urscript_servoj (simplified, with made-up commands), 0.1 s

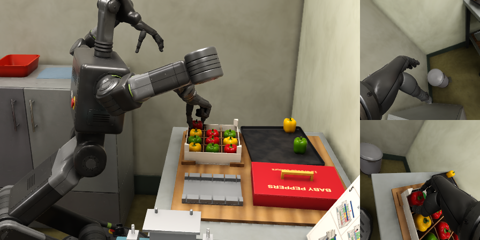R joints 132 39 -122 140 59 -57 89, 386 -81 873, 0 0 -100, 92 40 0, 26, tips 15 18 125, 15 74 125, 7 45 63, -11 43 56, -22 42 51. L joints -45 80 102 123 96 -99 24, 324 433 1050, 0 0 -100, -100 0 0, 96, tips 15 12 123, 21 -106 124, 4 -106 125, -13 -107 122, -28 -104 102. Torso joints 184. Base. Camera -146 -1572 1517, 28 89 -37, 96 -29 1
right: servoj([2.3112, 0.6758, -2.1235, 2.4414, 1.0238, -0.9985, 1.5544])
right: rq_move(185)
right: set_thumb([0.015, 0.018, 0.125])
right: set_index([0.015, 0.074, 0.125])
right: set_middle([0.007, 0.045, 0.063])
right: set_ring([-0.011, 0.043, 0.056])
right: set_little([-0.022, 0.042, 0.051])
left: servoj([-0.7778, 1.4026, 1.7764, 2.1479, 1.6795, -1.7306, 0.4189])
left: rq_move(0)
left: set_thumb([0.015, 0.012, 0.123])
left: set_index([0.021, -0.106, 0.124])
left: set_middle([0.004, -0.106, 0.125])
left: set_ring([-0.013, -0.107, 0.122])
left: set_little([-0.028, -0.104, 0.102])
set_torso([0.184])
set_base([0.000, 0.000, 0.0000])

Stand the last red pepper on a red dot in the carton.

right: servoj([2.2816, 0.6724, -2.1314, 2.4423, 0.9805, -1.0049, 1.5737])
right: rq_move(225)
right: set_thumb([0.015, 0.028, 0.123])
right: set_index([0.016, 0.067, 0.124])
right: set_middle([0.007, 0.044, 0.063])
right: set_ring([-0.011, 0.044, 0.055])
